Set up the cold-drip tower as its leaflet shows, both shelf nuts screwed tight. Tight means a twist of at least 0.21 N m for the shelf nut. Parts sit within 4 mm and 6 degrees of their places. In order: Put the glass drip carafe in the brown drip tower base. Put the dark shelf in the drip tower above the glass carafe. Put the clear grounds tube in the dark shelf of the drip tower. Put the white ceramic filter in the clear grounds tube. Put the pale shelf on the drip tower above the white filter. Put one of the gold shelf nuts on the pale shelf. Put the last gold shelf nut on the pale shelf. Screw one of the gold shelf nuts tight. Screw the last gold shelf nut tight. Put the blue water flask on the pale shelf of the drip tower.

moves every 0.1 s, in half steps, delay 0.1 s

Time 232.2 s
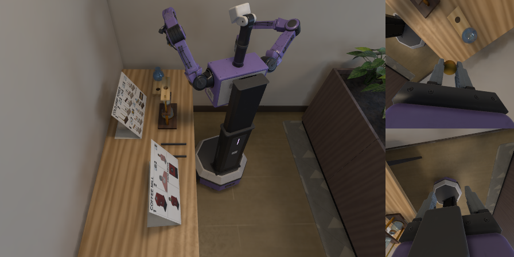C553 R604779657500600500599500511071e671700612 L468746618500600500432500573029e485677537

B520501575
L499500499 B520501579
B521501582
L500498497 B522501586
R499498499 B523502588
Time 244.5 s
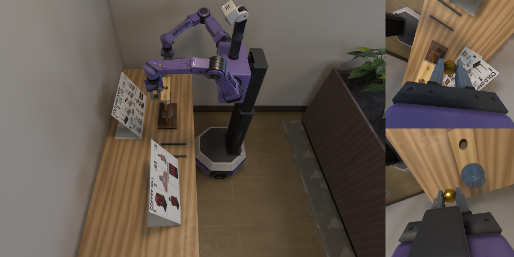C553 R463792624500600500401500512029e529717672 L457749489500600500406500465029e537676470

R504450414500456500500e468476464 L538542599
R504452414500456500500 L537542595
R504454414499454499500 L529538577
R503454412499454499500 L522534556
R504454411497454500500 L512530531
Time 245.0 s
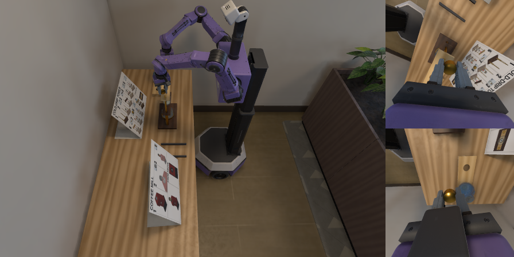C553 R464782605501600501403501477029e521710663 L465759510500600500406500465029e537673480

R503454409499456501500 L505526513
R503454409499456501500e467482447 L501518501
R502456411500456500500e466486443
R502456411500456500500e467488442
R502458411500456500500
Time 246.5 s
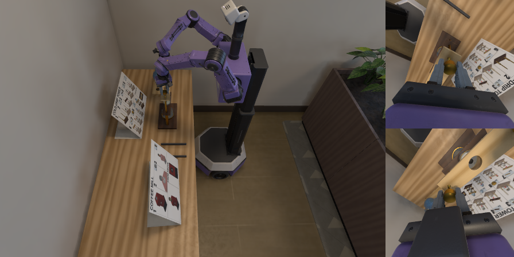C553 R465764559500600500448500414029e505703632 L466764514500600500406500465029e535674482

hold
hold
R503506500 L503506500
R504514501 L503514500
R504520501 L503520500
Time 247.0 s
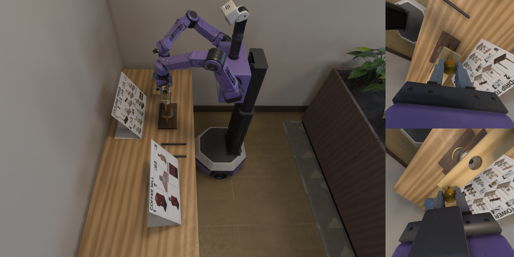C553 R465764559500600500448500414029e505704632 L466764514500600500406500465029e535674482

R503520500 L501520501
R501518501 L501518501
R501516501 L503518500
R500516500 L501516499
R500514500 L501514499
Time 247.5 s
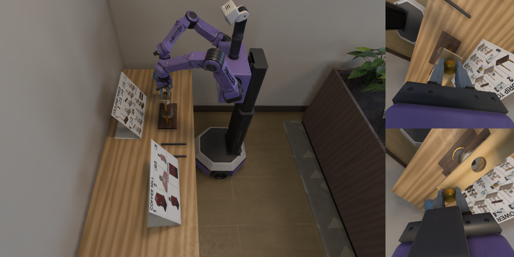C553 R465768559500600500448500414029e505705633 L467768514500600500406500465029e534674482

R500512500 L500512500
R500508500 L500508500
hold
R500502500 L503502500
hold
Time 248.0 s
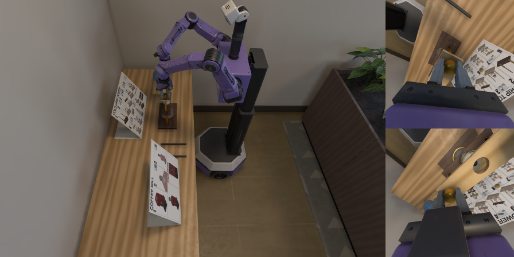C553 R465771559500600500448500414029e504706633 L467771514500600500406500465029e533675482

hold
R500500500500544500500e504490496 L501502501500528500500
R499500499500590500500 L501502501500556500500
R499500499500622500500 L500502500500578500500
R499500499500628500500e522454477 L500502500500582500500
R499500499500628500500 L500502500500582500500
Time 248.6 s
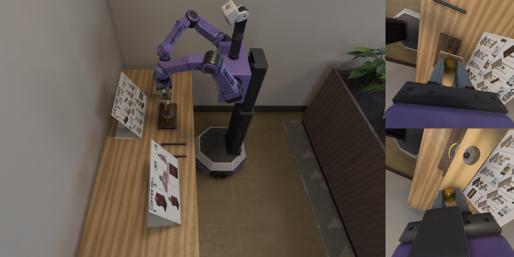C553 R465771559500600500418500443029e506702631 L467771514500600500400500490029e532677478

R500500497500630500500e523458472 L500502500500582500500
R499500499500630500500 L503502500501582499500
R499500499500630500500 L503502500501582499500
R499500499500628500500e529458464 L501502501501584499500
R499500499500628500500 L501502501501584499500
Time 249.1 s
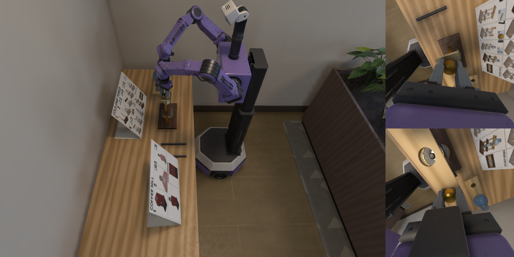C553 R465771559500600500404500530029e512692625 L466771514500600500411500545029e529681469

R499500499500628500500 L501502501501582499500
R499502499500630500500e533464454 L503502500501582499500
R500502500500630500500 L503502500501582499500
R500502500500630500500 L503502500501584499500
R501502499500628500500 L503502500501582499500
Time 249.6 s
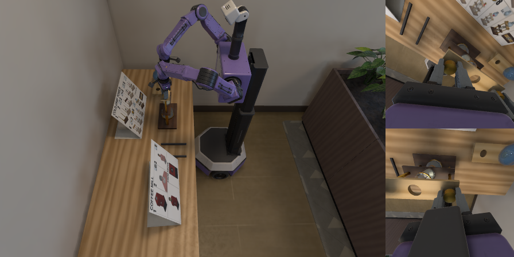C553 R465771559500600500483500599029e519684615 L466771514500600500460500592029e525687462

R501502499500628500500e532480445 L503502500499582499500e484536471
R501502499500628500500 L503502500499582499500
R501502499500622500500 L501502499499578499500
R500500497500586500500 L501502499500556500500
hold
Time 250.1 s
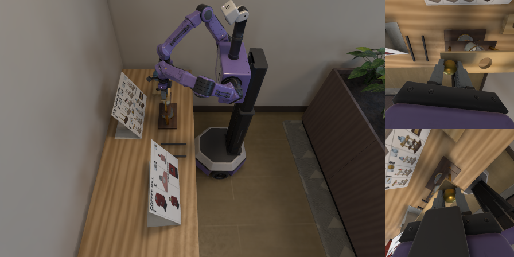C553 R465771559500600500566500575029e526679603 L466771514500600500516500599029e522694455

L501502499
hold
hold
R500502497500498500515 L501502499499500499514
R500502497500498500509 L501502499499500499509
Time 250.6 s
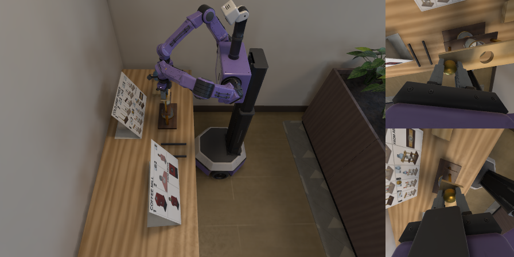C553 R465771559500600500585500553029e528678600 L466771514499600500533500594029e522695455

hold
hold
hold
hold
R500500500500478500500 L500500500500476500500
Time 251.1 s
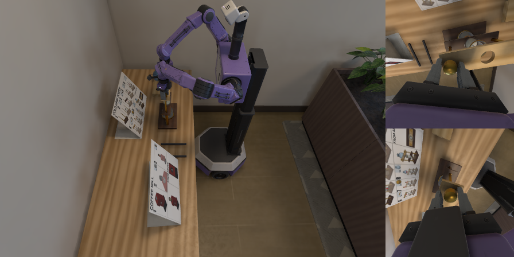C553 R465771559500600500584500554038e528678600 L466771514500600499533501594038e522695455

R500500500500440500500 L500500500501436501500
R500500500500404500500e472510548 L500500500501398501500
R501500501500386500500 L501500501500380500500
R500498503500382500500 L501500501500374500500
R500500500500382500500 L500500500500374500500
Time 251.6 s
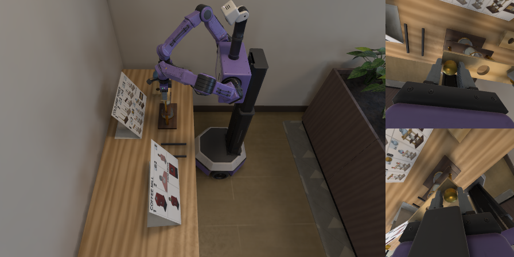C553 R465771559500600500550500587038e524680606 L467771514500600500483500599038e524690459

R500500500500382500500e468526552 L500498500500374500500
R501500499500382500500 L500498500500374500500
R500500500500382500500 L500498500500374500500
R500500500500382500500e469534545 L500500500500376500500
R500500500500382500500 L500500500499376499500
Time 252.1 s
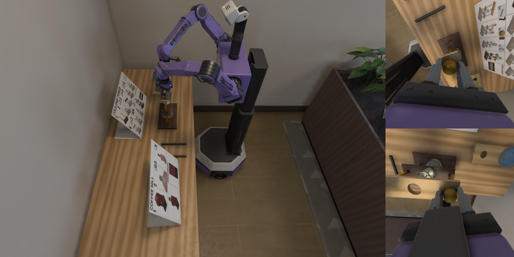C553 R465771559500600500461500592038e517685617 L466771514500600500409500541038e529680471

R500500500500382500500 L501500499499374499500
R500500500500382500500e471540536 L500500500500374500500
R500500500500382500500 L500500500500374500500
R500500500500382500500 L501500501500376500500
R500500500500382500500e477542528 L500498500500376500500
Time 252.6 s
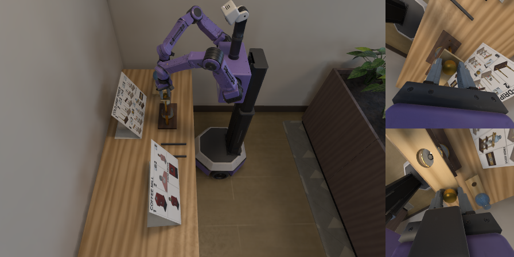C553 R465771559500600500403500525038e510694626 L467771514500600500415500447038e533674486

R500500500500382500500 L501500499500376500500
R500500500500382500500 L500500500500374500500
R501500499500382500500e479546522 L501500501500374500500e513500559
R500500500500382500500 L500498500500374500500e508502541
R500500500500404500500 L500500500500398500500
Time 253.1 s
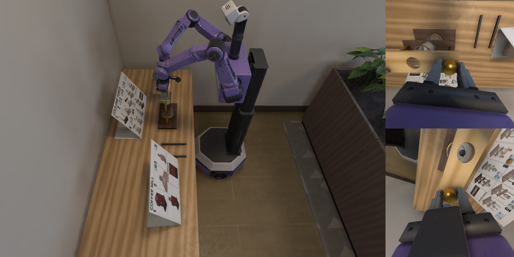C553 R465771559501600500416501446038e505703631 L467771514500600500486500401038e537673501

R500500500500442500500 L500500500500440500500
hold
L501500499500496500500
R501500499500500500484 L501500499500500500484
hold
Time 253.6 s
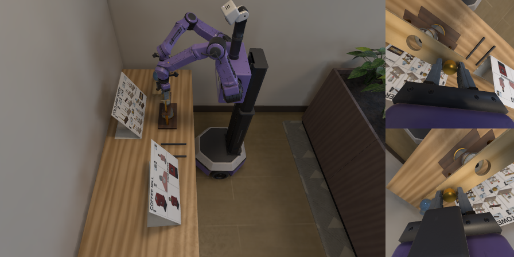C553 R465771559500600500455501410038e503708633 L467771514500600500541500409038e538673505

R500500500
hold
R499500499500522500500 L500500500500524500500
R499500499500562500490 L500500500500566500500
R500500497500598500500e515466490 L500500500500602500490
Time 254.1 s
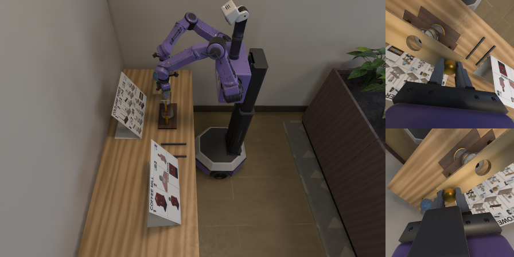C553 R465771559501600501453501412029e503708633 L467771514500600500538500408029e538673505

R500500497500614500500 L500500500500620500500
R500500497500618500500 L500500500500626500500
R500500497500620500500e522456480 L500500500501628499500
R500500497500620500500 L500500500501628499500
R500500497500620500500 L500500500500626500500
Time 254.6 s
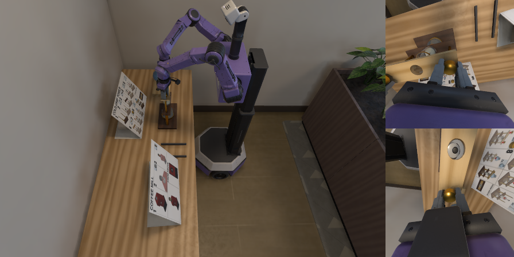C553 R465771559501600500406501465029e507699629 L467771514499600500463500407029e535673491

R500500497500620500500e526460472 L500500500500626500500
R500500497500620500500 L500500500501626499500
R500500497500620500500 L501500501501626499500
R500500497500618500500e527462462 L501500501501626499500e475534430
R500500497500618500500 L501500501501626499500
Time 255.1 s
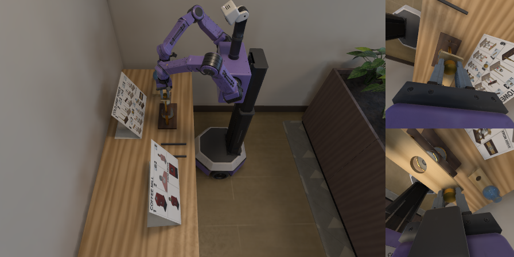C553 R465771559500600500421501562029e513690623 L467771514500600500401500488029e531678476

R500500497500620500500 L501500501501626499500
R500500497500620500500e531470452 L501500501501626499500
R500500497500620500500 L501500501501626499500
R500502497500620500500 L501500501499628499500
R500502497500620500500e532478448 L503500500500628500500
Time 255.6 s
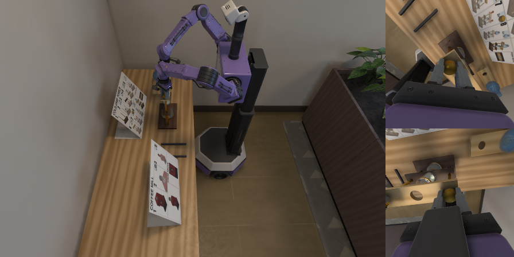C553 R465771559500600499492501600029e520682613 L466771514500600500428500569029e526686462

R500502497500620500500 L503500500501626499500
R499502499500618500500 L503500500500626497500e480550462
R499500499501596501500 L503500500499602499500
R499500499501558501500 L503500500500562500500
hold
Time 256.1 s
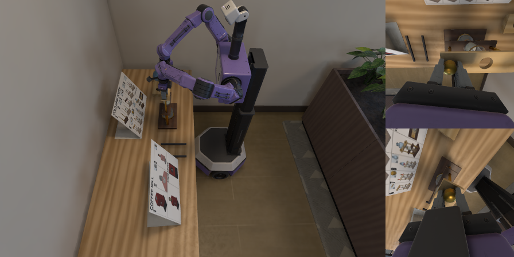C553 R465771559500600500578500562029e527678602 L466771514500600500523500597029e521696454

hold
hold
R499500499500500500515 L503500500500500500514
R499500499500500500509 L503500500500500500509
L501500499
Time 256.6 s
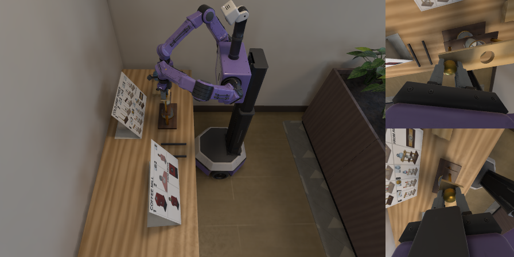C553 R465771559500600500585500553029e528678600 L466771514500600500534500594029e521698453

hold
R501500501500492500500 L500500500500492500500
R501500501500458500500 L500500500500456500500
R503500500500420500500e477508539 L501500501500414500500
R501500499500392500500 L501500501499386499500
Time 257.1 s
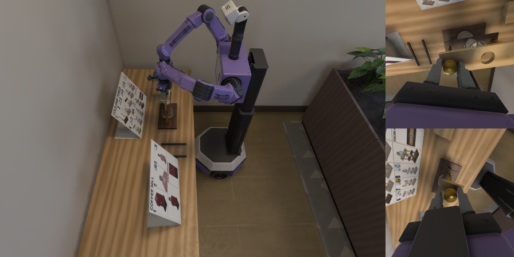C553 R465771559500600500583500556038e527678601 L467772514500600500531500595038e522697454

R500500500500384500500 L500498503500376500500
R499500501500382500500 L499498501500374500500
R500500500500382500500e466524553 L500498500500374500500e517458541
R500500500500382500500 L501500499500374500500
R500500500500382500500 L500500500500374500500
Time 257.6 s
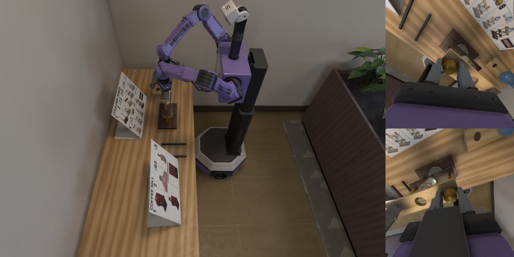C553 R465771559500600500515500599038e520682612 L467772514500600500447500585038e525687462

R500500500500382500500 L500500500500374500500
R501500501500382500500e469536545 L500498500500374500500
R501500501500382500500 L500498500500376500500
R500500500500382500500 L500500500500376500500
R500500500500382500500e473542535 L500500500500376500500
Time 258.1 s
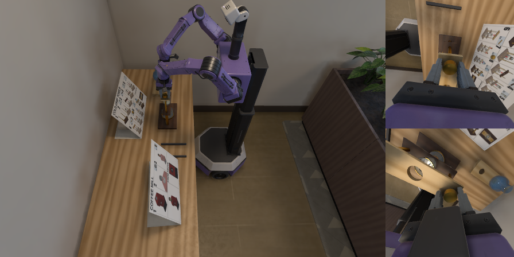C553 R465771559500600500424500565038e513689622 L467771514500600500400500493038e530678474

R500500500500382500500 L500500500500374500500
R500500500500382500500 L500498500500374500500
R500500500500382500500 L500498500500374500500
R500500500500382500500e477544525 L501500499499374499500
R500500500500382500500 L500500500500374500500
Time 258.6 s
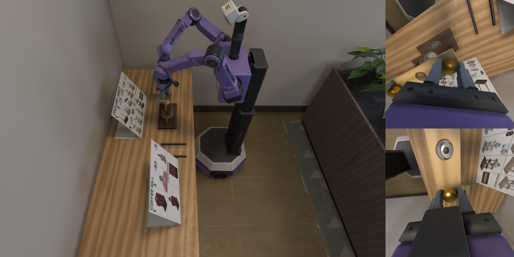C553 R465771559501600500401501488038e508698629 L467771514500600500442500419038e535674490

R500500500500382500500 L500500500500376500500
R500502500500388500500e484544517 L500500500500382500500
R500500500500422500500 L501500499500418500500
L500500500
R500500500500490500500 L500500500500490500500
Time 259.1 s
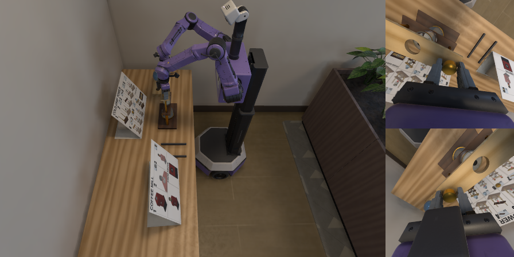C553 R465771559501600501451501413038e503708633 L467772514500600500537500407038e538673504

R501500499500498500484 L500500500500500500484
hold
hold
hold
R500500497499508501500 L500500500500508500500
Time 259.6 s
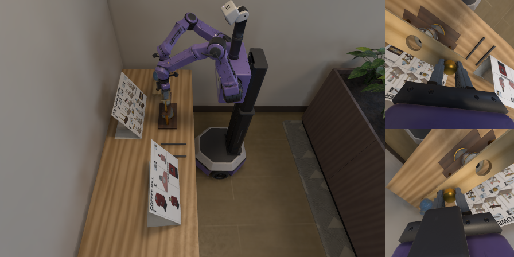C553 R465771559501600501456501410029e503708633 L467771514500600500541500409029e538674505

R500500497499542501500 L501500499500544500490
R500500497500580500490 L501500499500584500500
R500500497500608500500e515462487 L500500500501614499500
R500500497500618500500 L500500500501624499500
R500500497500620500500 L500500500501628499500
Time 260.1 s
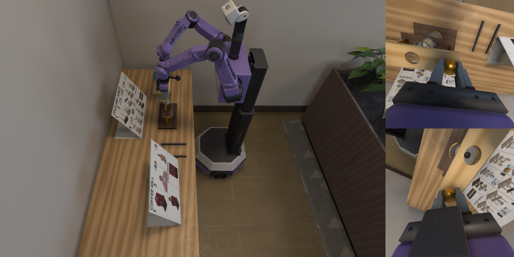C553 R465771559501600500419501441029e505704631 L467772514500600500492500400029e537673499

R500500497500620500500e523458478 L500500500501628499500
R500500497500620500500 L500500500501628499500
R500500497500620500500 L500500500501626499500
R500500497500620500500e526458469 L500500500501626499500
R500500497500620500500 L501500501501626499500
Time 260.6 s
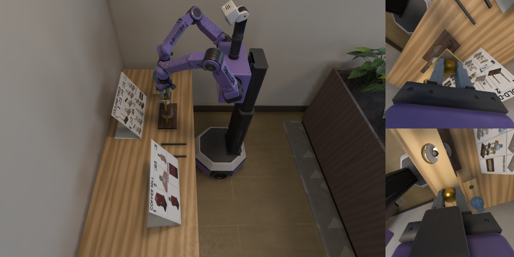C553 R465771559501600500404501529029e510694626 L467772514500600500413500451029e533675483

R500500497500620500500 L501500501501628499500
R500500497500620500500e529464461 L501500501501628499500e477538429
R500500497500620500500 L501500501501626499500
R500500497500620500500 L501500501501626499500
R499500499500618500500e531470452 L501500501501626499500
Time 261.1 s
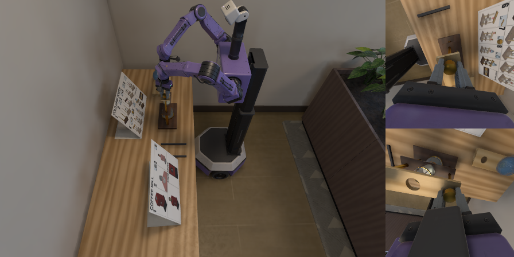C553 R465771559500600500465501594029e516686618 L466772514500600500411500545029e528682468

R499500499500618500500 L501500501501626499500
R499500499501620501500e530478451 L503500500501626499500
R499500499501620501500 L503500500500626497500
R499500499501620501500 L503500500500628497500
R499500499501614501500 L503500500500620497500
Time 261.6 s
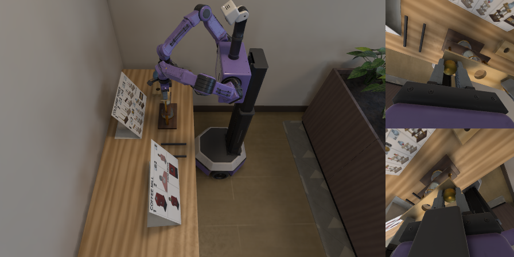C553 R465771559500600500545500589029e523680608 L466772514500600500477500597029e523691458

R499500499501580501500 L503500500500584500500
L503500500500542500500
hold
R499500499500502500500
hold
